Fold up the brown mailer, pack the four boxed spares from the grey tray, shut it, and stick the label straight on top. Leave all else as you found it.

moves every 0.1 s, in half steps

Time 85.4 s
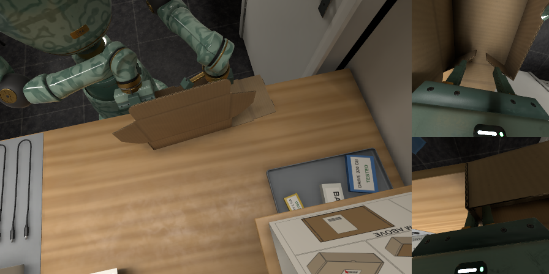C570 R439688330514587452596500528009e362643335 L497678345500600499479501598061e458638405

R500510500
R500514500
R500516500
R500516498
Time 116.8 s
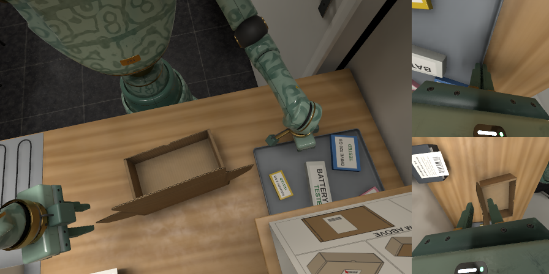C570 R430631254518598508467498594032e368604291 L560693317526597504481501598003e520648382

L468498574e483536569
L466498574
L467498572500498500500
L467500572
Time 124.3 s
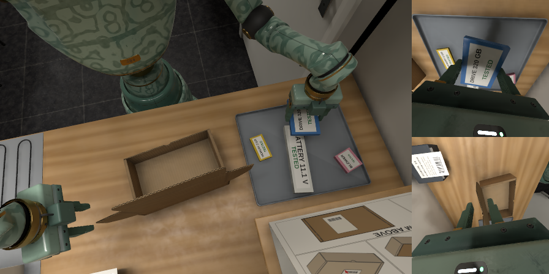C570 R430631254517598508467498594032e368604291 L558670323501599488600499500077e526646388

L397500460500492502500e525486514
L399500460498490504500e518484499
L399498462498490504500e511484485
L397498462500492502500e496492472
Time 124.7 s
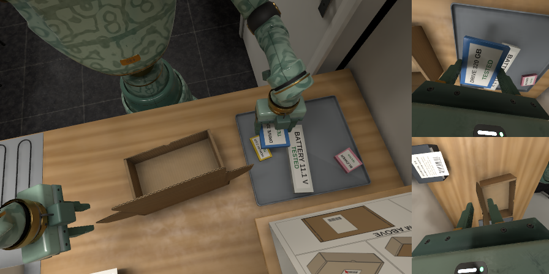C570 R430631254517598508467498594032e368604291 L533670313502599488600499508077e529643388

L399498462500492502500e479502460
L399498460500490502500e467506453
L401496460498490502500e466502451
L401496460498492500500e476490452
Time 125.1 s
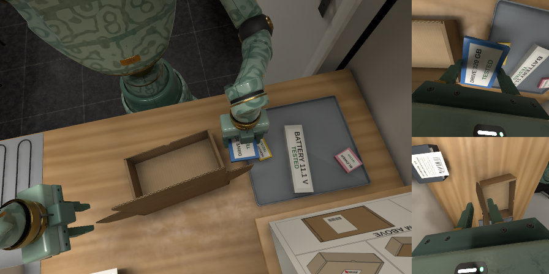C570 R430631254517598508467498594032e368604291 L511670304502599488599500515077e523643378

L403498463500492500500e474488450
L403498463500490502500e458494449
L401496462498490502500e446498448
L401496462498492500500e440496447
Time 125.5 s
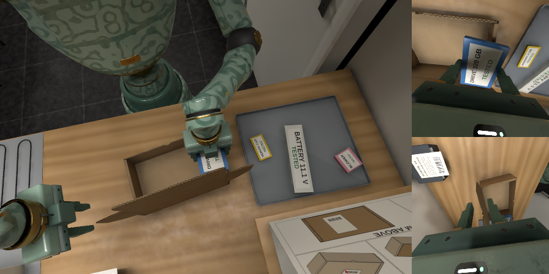C570 R430631254517598508467498594032e368604291 L490670295503599488597500523077e514641366

L403498463500492500500e435494451
L403496461498490502500e429490453
L401496460498490502500
L401496462498492500500
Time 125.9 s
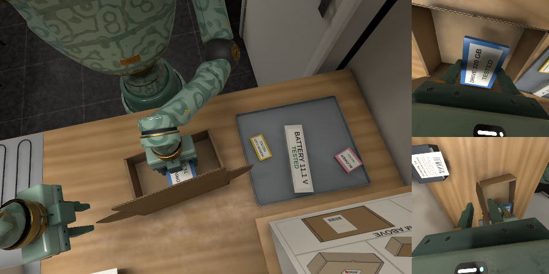C570 R430631254517598508467498594032e368604291 L471670288503599489596500529077e499639355

L403496463498492500500
L408498465498492500500
L444498478498494502500
L481496493498498502500
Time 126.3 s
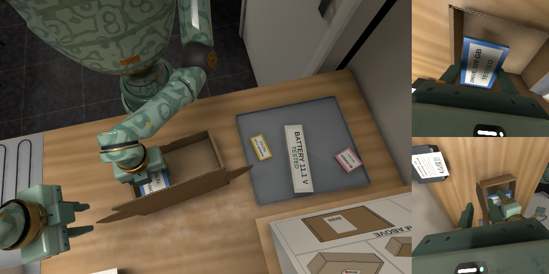C570 R430631254518598508467498594032e368604291 L453670280504599489594500534077e485633348

hold
hold
hold
hold
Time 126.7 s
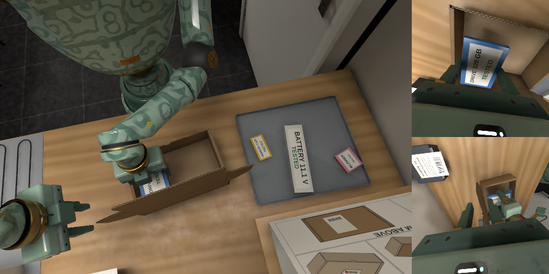C570 R430631254518598508467498594032e368604291 L453670280504599488594500534077e485633348

L500528502
L498556502
L498566502
L498562500
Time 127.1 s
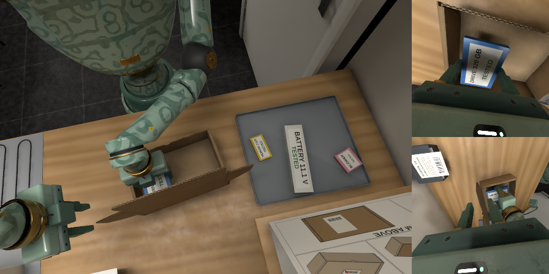C570 R430631254518598508467498594032e368604291 L453682280504599489594500534077e485636349

L500562502
L500556502
L500542502
L500526500
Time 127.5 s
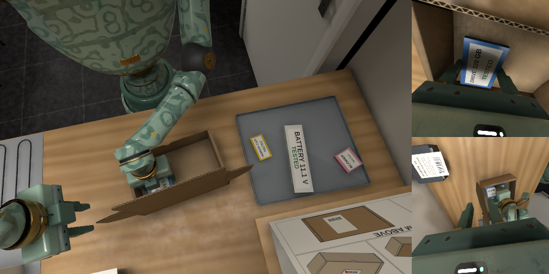C570 R430631254518598508467498594032e368604291 L453693281504599488594500534077e484638351

L500514500
L500504502500500500512
hold
hold
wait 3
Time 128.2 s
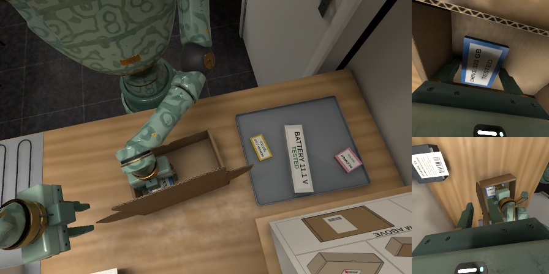C570 R430631254518598508467498594032e368604291 L453694281504599488594500534089e483638351

L500456500
L500414500
L502400502
L510406505500500500497
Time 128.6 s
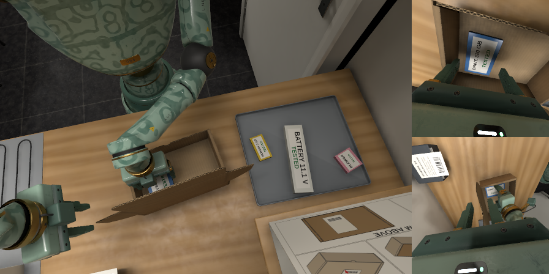C570 R430631254518598508467498594032e368604291 L453682281504599488594500534089e485636350

L537430509498498498500e530494498
L567462515496498496500
L589484521494498496500
L601496524492496495495
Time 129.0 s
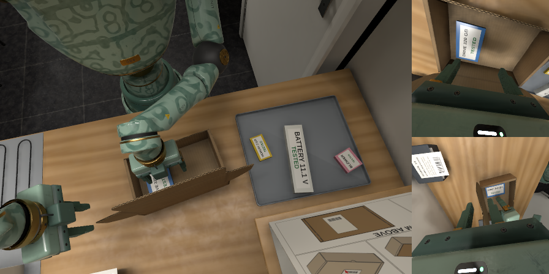C570 R430631254518598508467498594032e368604291 L465670284506599485594500535086e494638353

L606498526490496495500
L608500526492496495497
L606500526492496495500
L607500524492498495500
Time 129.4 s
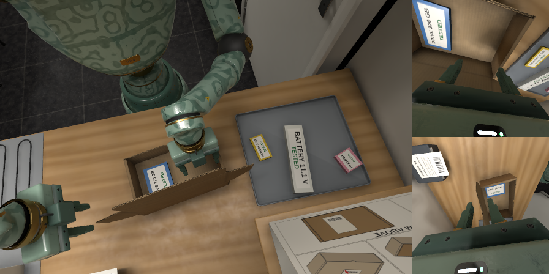C570 R430631254518598508467498594032e368604291 L488669289509597478593500538078e510641363

L607500524492498495500
L607500522490496495497
L605502520490496495500
L605502518490496495500
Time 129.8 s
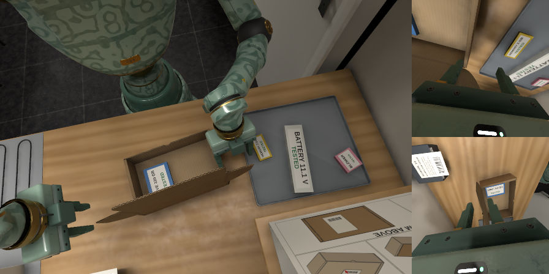C570 R430631254518598508467498594032e368604291 L509670293513595472592499540075e524641375

L607502518492496495500
L605502518492498495500
L607502514490498495500e533492547
L605504514490496495500
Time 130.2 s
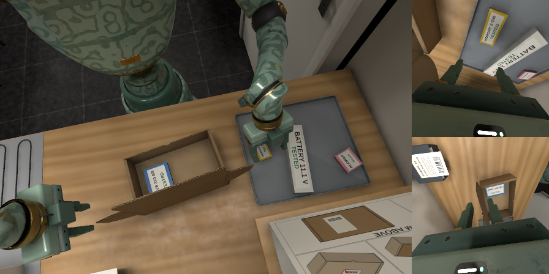C570 R430631254518598508467498594032e368604291 L535670297517592465591499542075e533639386

L605502514490496495500
L605502514490496495500
L605502512490496495500
L607504514490498495500
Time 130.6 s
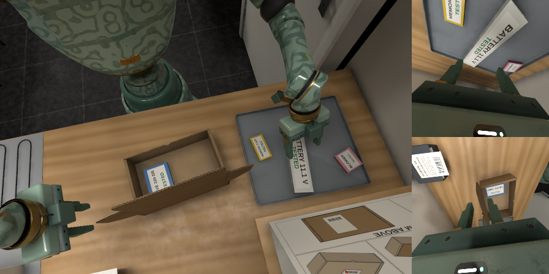C570 R430631254518598508467498594032e368604291 L559671300520589459590500544075e539636393

L605504514490498495500
L605502514490496495500
L607502512490496495500
L599502511492496495500
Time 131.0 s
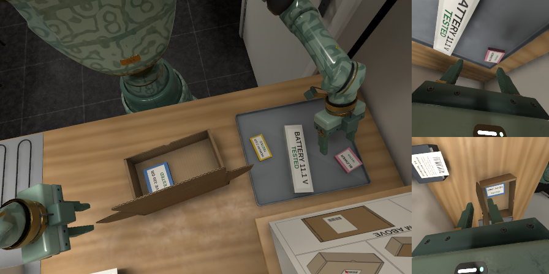C570 R430631254518598508467499594032e368604291 L582672303524585454589500546075e542632396

L562500509494498498500
hold
hold
hold
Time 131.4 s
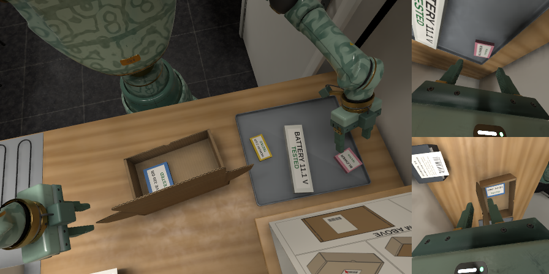C570 R430631254518598508467498594032e368604291 L590672304525584452588500547075e543630395

hold
hold
hold
L498500500
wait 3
